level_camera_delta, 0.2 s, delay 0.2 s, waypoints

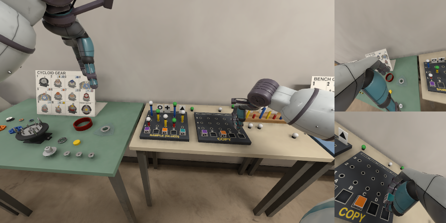R 385 455 553, 7 99 -10, 20 8 98, 23, tips 21 36 153, 34 78 155, 9 80 154. L -249 144 420, 0 100 0, 50 0 -86, 119, tips 22 14 152, 30 -130 154, 6 -130 154. Base. Camera 1352, 0 56 83, 100 0 0

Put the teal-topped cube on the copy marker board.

R518515465497486499486t501510497i498495498m500496499 L499500500500500500500 B500500500
